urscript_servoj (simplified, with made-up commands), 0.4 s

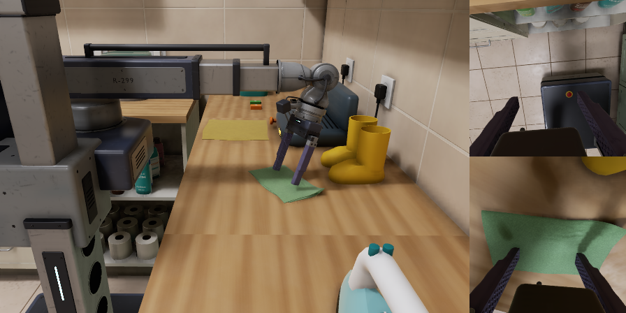R joints 90 68 68 -8 -108 -25, 19 -633 886, -13 31 -94, -91 -41 0, 77. L joints 0 2 18 0 -90 0, 470 171 873, 0 0 -100, 0 -100 0, 80. Torso joints 622. Camera -774 -515 1260, 92 1 -39, 1 -100 0
right: servoj([1.5682, 0.068, 0.068, -0.1418, -1.8856, -0.4447])
right: rq_move(10)
left: servoj([0.0025, 0.002, 0.018, -0.0007, -1.5714, -0.0026])
left: rq_move(0)
set_torso([0.622])

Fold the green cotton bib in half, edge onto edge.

right: servoj([1.5826, 0.057, 0.057, -0.1082, -1.7849, -0.4627])
